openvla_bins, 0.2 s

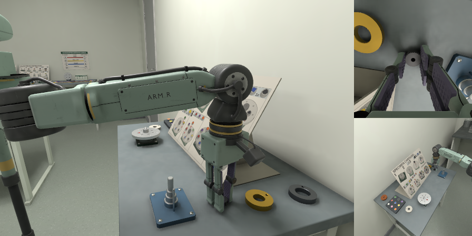R 98 171 435, 2 96 28, -86 16 -49, 24. Base. Camera 308, -1 -96 -28

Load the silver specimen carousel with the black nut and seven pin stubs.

128 121 126 128 128 128 0 128 128 128
